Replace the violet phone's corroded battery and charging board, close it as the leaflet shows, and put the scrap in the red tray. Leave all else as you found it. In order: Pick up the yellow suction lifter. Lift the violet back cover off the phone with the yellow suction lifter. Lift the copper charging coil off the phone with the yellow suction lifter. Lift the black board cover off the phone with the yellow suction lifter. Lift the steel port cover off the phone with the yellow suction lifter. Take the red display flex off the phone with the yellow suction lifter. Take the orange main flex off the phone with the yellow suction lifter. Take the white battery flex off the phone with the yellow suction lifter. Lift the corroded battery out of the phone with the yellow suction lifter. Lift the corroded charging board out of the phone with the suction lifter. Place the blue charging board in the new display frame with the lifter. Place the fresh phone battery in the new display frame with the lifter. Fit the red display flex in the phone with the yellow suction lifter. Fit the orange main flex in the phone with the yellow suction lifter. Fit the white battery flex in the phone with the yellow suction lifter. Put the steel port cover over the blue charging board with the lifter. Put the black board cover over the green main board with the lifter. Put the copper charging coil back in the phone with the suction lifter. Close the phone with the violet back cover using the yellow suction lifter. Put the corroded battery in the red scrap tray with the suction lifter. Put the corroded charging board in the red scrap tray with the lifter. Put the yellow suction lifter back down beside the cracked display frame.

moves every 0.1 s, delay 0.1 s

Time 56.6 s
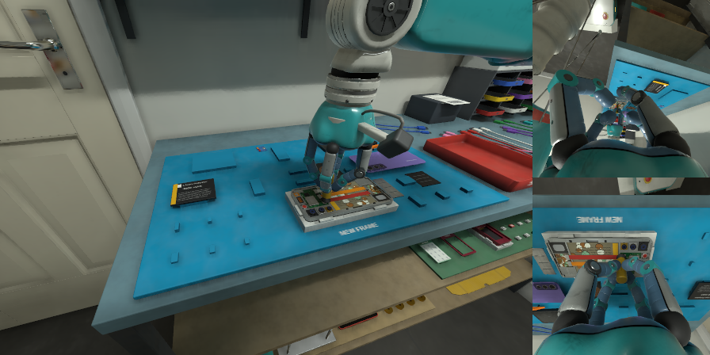C535 R525547316499600500413499549007t500490622i510500622m500511622r490500623e597497317 L441525275540591512411536526006t500500623i519500591m500481591r481500591e368478217 E473535

R501500498
R501500497
R501500497
R501500497
R501500496
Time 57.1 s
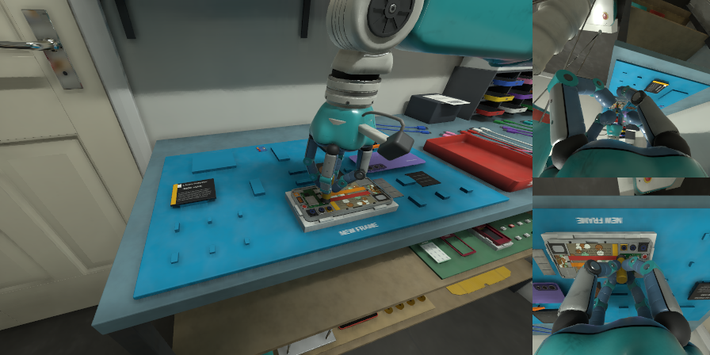C535 R525548315498600500413499549007t500490622i510500622m500511622r490500622e598497317 L441525275540591512411536526006t500500623i519500591m500481591r481500591e368478217 E473535

hold
R502500497
hold
R501499498
R501497500
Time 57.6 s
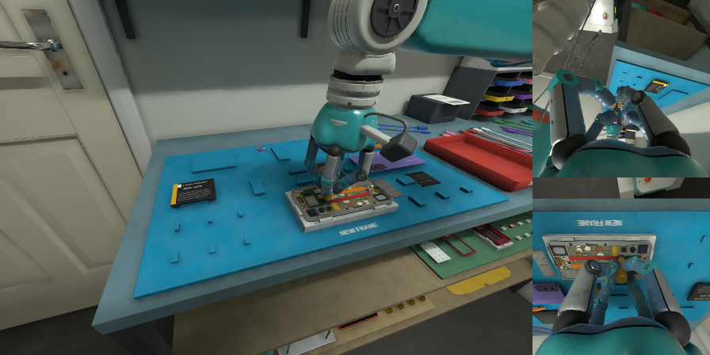C535 R525548315498600500413498549007t500490622i510500622m500511622r490500622e598497317 L441525275540591512411536526006t500500623i519500591m500481591r481500591e368478217 E473535

R500494501
R500488501
R500485500
R500489500
Rt500523484m501469476r531499476
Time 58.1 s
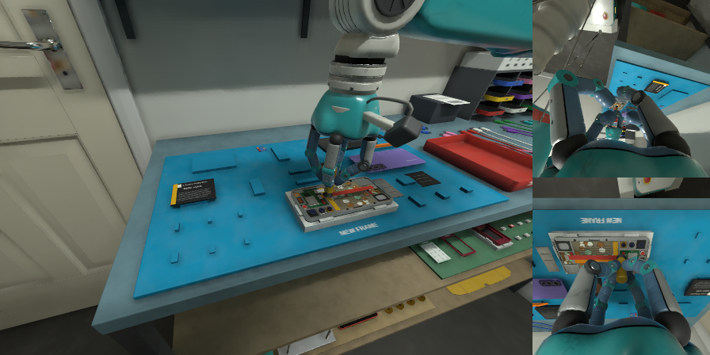C535 R525543315498600500413499549007t500490622i510500622m500511622r490500623e598495318 L441525275540591512411536526006t500500623i519500591m500481591r481500591e368478217 E473535

hold
hold
R501499507
R501499516
R502499529i468499473m501469476r531499475
R503499541
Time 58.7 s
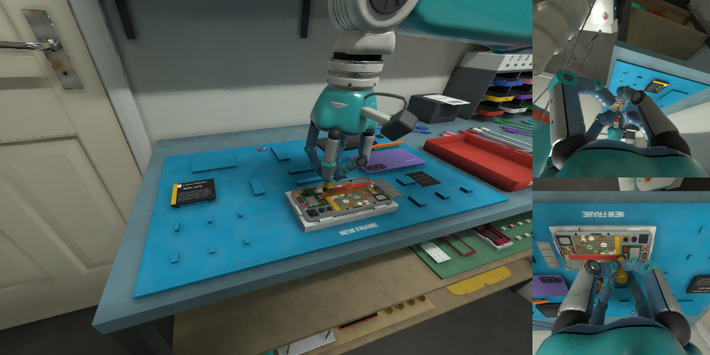C535 R525543319499600499413499549007t500490622i510500622m500511622r490500623e598494318 L441525275540591512411536526006t500500623i519500591m500481591r481500591e368478217 E473535

R504499548
R504499551
R503499552500499500500
R503501550i468499473m501469476r531499476
R503509541
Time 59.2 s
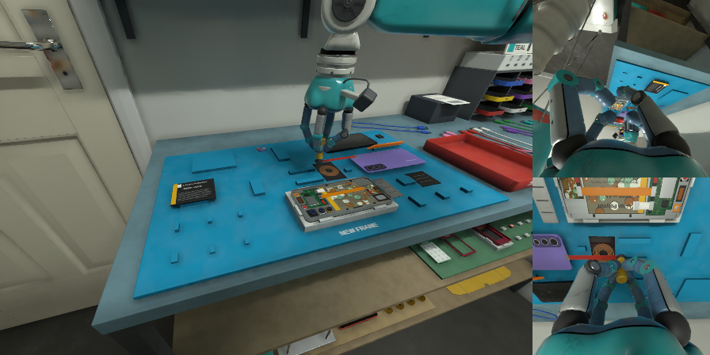C535 R527544345498600499412499548007t500490622i510500622m500511622r490500623e595491320 L441525275540591512411536526006t500500623i519500591m500481591r481500591e368478217 E473535

R503517530
R502517516
R501513505
R500509500
R501506499500500501500
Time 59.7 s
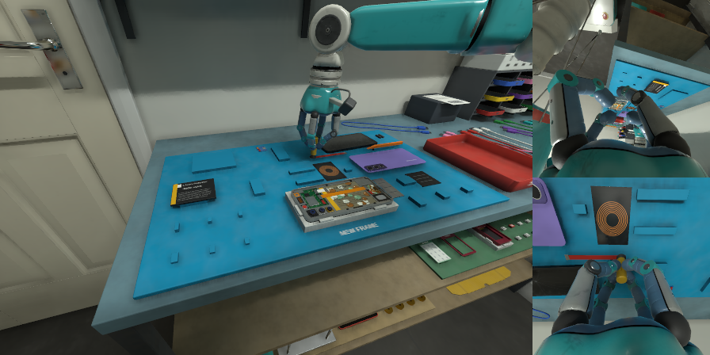C535 R528551359499600499412499548007t500490622i510500622m500511622r490500623e590494321 L441525275540591512411536526006t500500623i519500591m500481591r481500591e368478217 E473535

R503504499498500506500
R505504500496501511500i468499473m501469477r531499476
R507505501495501514500i468499473m501469477r530499476
R508505501495500515500i468499473m501469476r530499476
R508506500495500514500i467499473m501469476r530499477
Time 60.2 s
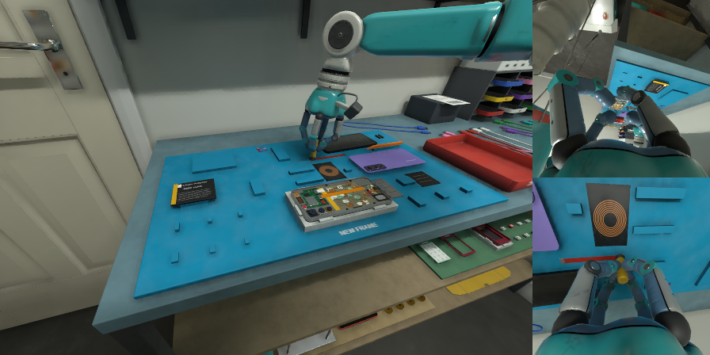C535 R529552360484599495413488549007t500490622i511500622m500511623r490500622e595495319 L441525275540591512411536526006t500500623i519500591m500481591r481500591e368478217 E473535

R508507500496500513500i467499473m501468476r530499477
R506506500497500508500i467499473m501468476r530499477
Ri467499473m501468476r530499477
Ri467499473m501469476r530499477
R501506498i467499473m502469476r530499477
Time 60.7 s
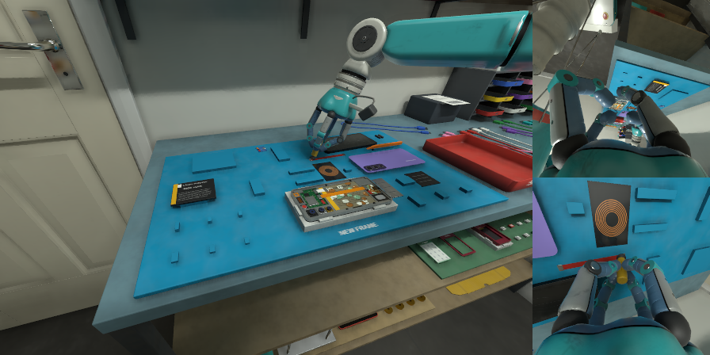C535 R531552361466593490417475549007t500490622i511500622m500511623r490500622e600498316 L441525275540591512411536526006t500500623i519500591m500481591r481500591e368478217 E473535

R501504498i467499473m502469476r530499477
R501495496i467499473m502468476r530499477
R500485493500500497500i467499473m502469476r530499477
R496474483502500494500i467499472m502469475r530499476
R494471471503500492500i467499472m502469475r530499476e507481503
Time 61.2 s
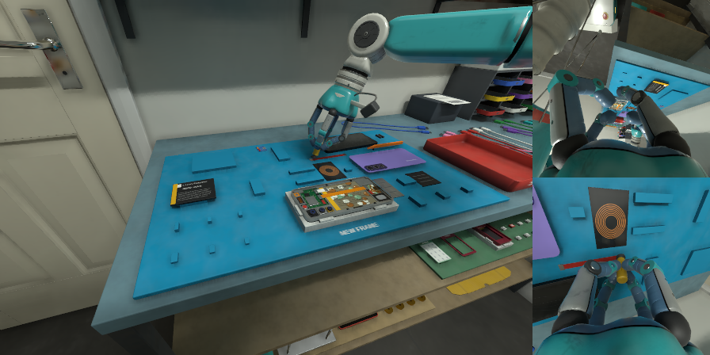C535 R531550359468594489416477549007t500490622i510500622m500511623r490500623e601496315 L441525275540591512411536526006t500500623i519500591m500481591r481500591e368478217 E473535

R493481460503500490500i467499472m502469476r530499477
R492492452503500490500i467499472m502469476r530499477
R491497449503500490500i467499472m502469476r530499477
R492497449503500490500i467499472m502469476r530499477
R492497453502500490500i467499472m502469476r530499477
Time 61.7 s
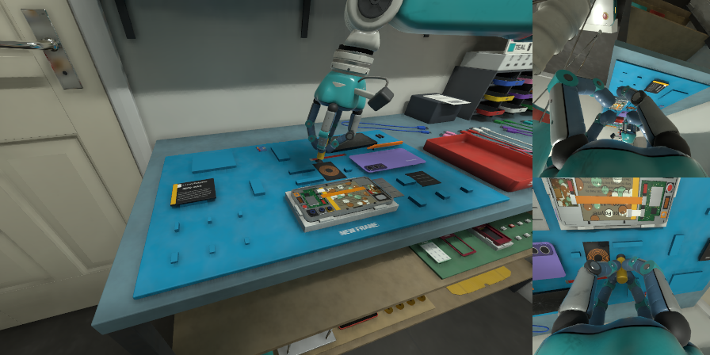C535 R527543337485599496413489548007t500490622i510500622m500511623r490500623e603491316 L441524275540591512411536526006t500500623i519500591m500481591r481500591e368478217 E473535

R493497460502500491500i467499472m502469476r530499477
R495498472502500494500i467499472m502469476r530499477
R497498484501500497500t501522484i467499472m502469476r530499477
R499498492t501522484i467499472m502469476r530499477
R500499497499500500500t501522484i467499472m502469476r530499477
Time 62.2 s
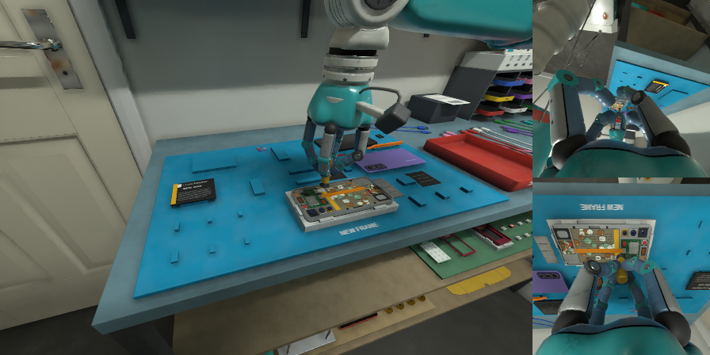C535 R524542319499600500412499548007t500490622i510500622m500511623r490500623e597493319 L441524275540591512411536526006t500500623i519500591m500481591r481500591e368478217 E473535

Rt501523484i467499472m502469476r530499477
Rt501523484i467499472m502469476r530499477
R501499500t501522484i467499472m502469476r530499477
R501503500500500501500t501522484i467499472m502469476r530499477
R501508501501500502500t501522484i467499472m502469476r530499477
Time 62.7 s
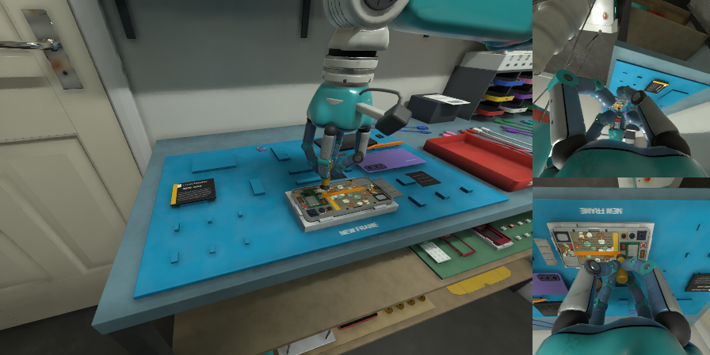C535 R524543319498600499412499548007t500490622i510500622m500511623r490500623e597493319 L441524275540591512411536526006t500500623i519500591m500481591r481500591e368478217 E473535

R501509501t501523484i467499472m502469476r530499477
R500507500t501523484i467499472m502469476r530499477
R500504499t501522484i467499472m502469476r530499477
R500502500t501522484i467499472m502469476r530499477
R501501499t501522484i467499472m502469476r530499477
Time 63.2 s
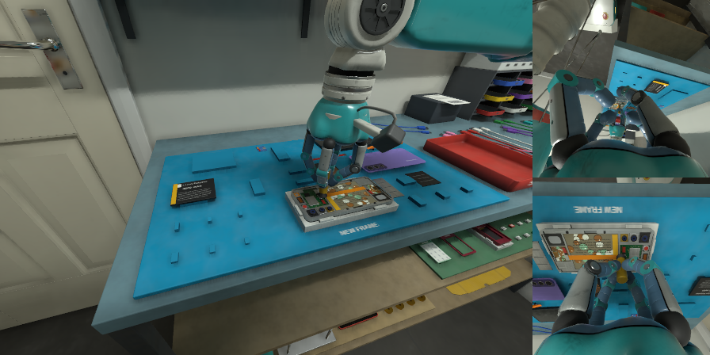C535 R524547319497600500412498548007t500490622i510500622m500511623r490500623e598496317 L441524275540591512411536526006t500500623i519500591m500481591r481500591e368478217 E473535

Rt501522484i467499472m502469476r530499477
R501500498t501522484i467499472m502469476r530499477
R501500497t501522484i467499472m502469476r530498477
Rt501522484i467499472m502469476r530498477
R501500496t501522484i467499472m502469476r530498477
